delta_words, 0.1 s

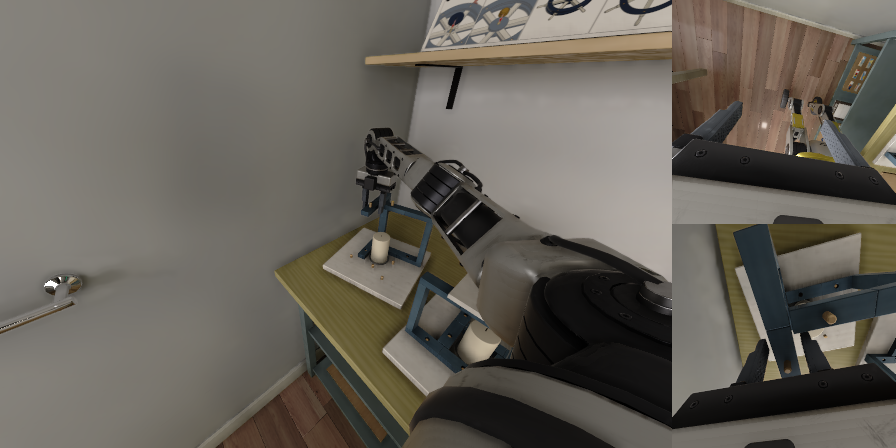R 119 350 636, 0 100 -1, 81 0 -58, 45. L -372 229 -57, 0 100 0, 76 0 65, 110. Base. Head -40 33. Camera 1362, 0 55 84, 100 0 0

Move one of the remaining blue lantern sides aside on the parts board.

R up 6 open 8 L right 0 B500500500
